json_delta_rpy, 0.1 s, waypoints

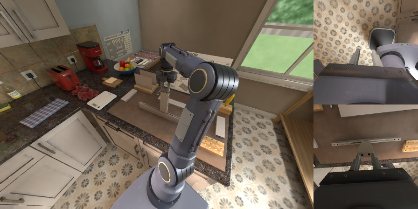R 359 -481 1199, 0 -1 -100, -96 -26 0, 32. L 200 329 1127, 0 0 -100, 0 -100 0, 36. Base. Head -46 45. Camera 27 -59 1593, 49 -51 -70, -72 -69 0

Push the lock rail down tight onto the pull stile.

{"right": {"position": {"x": 0.0, "y": 0.0, "z": -4.0}}, "left": {"position": {"x": -0.2, "y": 0.2, "z": 0.0}, "rotation": {"roll": 0.1, "pitch": 0.1, "yaw": 0.2}}, "base": {"forward": -0.1, "left": -0.2, "turn_left": 0.1}}
